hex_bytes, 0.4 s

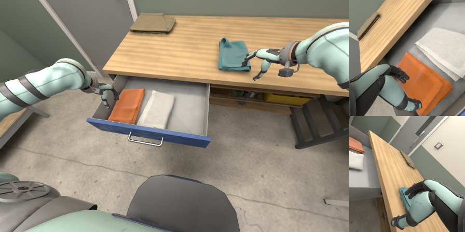R 281 329 377, -10 98 16, -43 -19 88, 58, tips 13 4 105, 18 75 105, 3 74 105. L -314 429 322, -5 95 -29, -19 -30 -94, 53, tips 13 -6 105, 18 -72 105, 4 -72 105. Base. Head 12 46. Camera 1231, -5 87 49, 100 5 0

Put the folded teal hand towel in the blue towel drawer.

71EA178988487B4A1E3D58007EA80080181F8017FF818800800800800800800800565800800800800800800800800800800800800800800
